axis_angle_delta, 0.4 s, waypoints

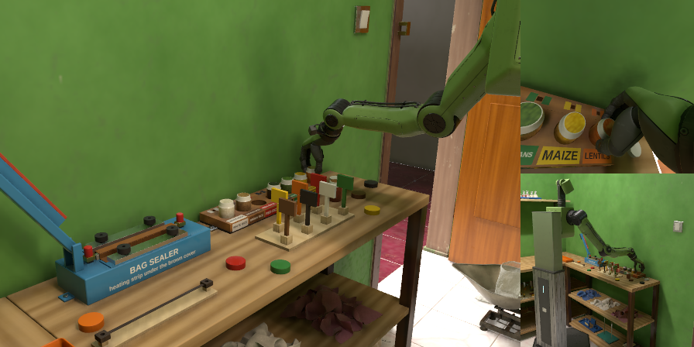R 601 -423 857, -1 -3 -100, 80 -60 1, 33, tips 15 21 124, 24 69 125, 7 69 125, -10 43 56. Base. Camera 75 961 1320, 43 -85 -30, -89 -46 1

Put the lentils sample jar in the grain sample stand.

position: 0.0 0.0 -0.4; rotation: 0.67 -0.74 0.02 0.1; gripper: 3.7; thumb: 0.0 -0.3 0.0; index: 0.0 0.2 0.0; middle: 0.0 0.2 0.0; ring: 0.0 0.0 0.0
base: 0.0 0.0 0.0
